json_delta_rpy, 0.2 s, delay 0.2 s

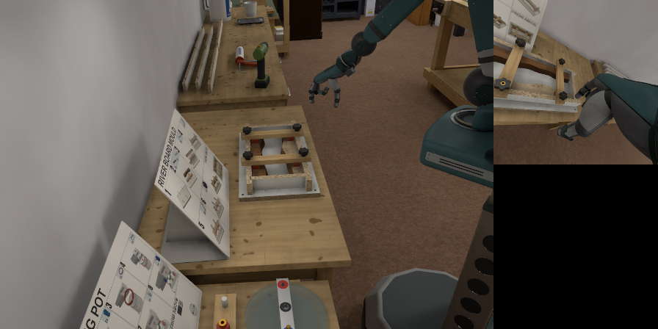R 511 112 173, 0 0 -100, 98 21 0, 47, tips 15 4 124, 15 89 125, 6 44 74. Base. Camera -182 1160 732, 61 -58 -54, -72 -69 -7

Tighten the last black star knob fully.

{"done": true}
